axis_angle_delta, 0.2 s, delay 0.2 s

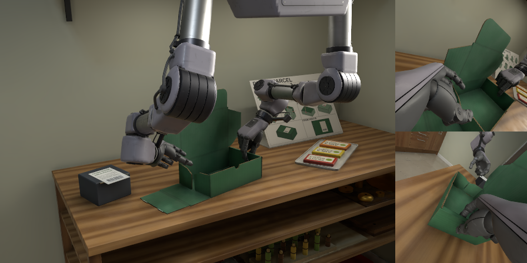R 267 -112 56, 2 7 -100, 5 100 7, 0, tips 15 49 124, 22 68 125, 5 45 62, -12 43 56, -28 40 51. L 245 166 117, -12 -84 -53, -98 17 -5, 29, tips 15 -16 125, 23 -77 126, 5 -43 74, -11 -40 66, -27 -38 60. Base. Camera -748 745 525, 81 -52 -27, -54 -84 -3

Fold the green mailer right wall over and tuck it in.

right position: 0.0 0.0 -0.6; rotation: 0.01 0.37 -0.93 1.3; thumb: 0.2 1.1 -0.4; index: 0.0 -0.7 -0.2; middle: 0.0 -0.1 0.0; ring: 0.0 0.0 0.0; little: 0.0 0.0 0.0
left position: -0.1 2.3 0.7; rotation: 0.66 -0.35 -0.67 17.0; gripper: 2.9; thumb: 0.0 0.0 0.0; index: 0.0 0.0 0.0; middle: 0.0 0.0 0.0; ring: 0.0 0.0 0.0; little: 0.0 0.0 0.0
